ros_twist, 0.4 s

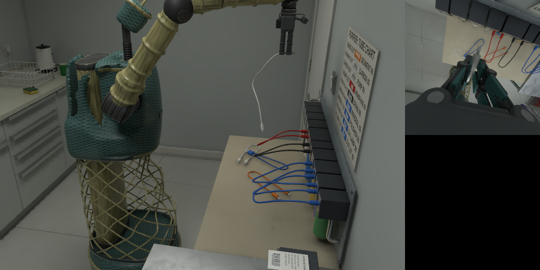R 789 -49 1369, 1 -1 -100, -5 -100 1, 13. Base. Camera 673 -1686 1688, -14 90 -41, 99 15 0

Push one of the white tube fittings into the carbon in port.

twist: {linear: {x: 0.000, y: 0.000, z: 0.000}, angular: {x: 0.00, y: 0.00, z: 0.00}}
gripper: {position: 0.000}
cmd_vel: {linear: {x: 0.000, y: 0.000}, angular: {z: 0.000}}
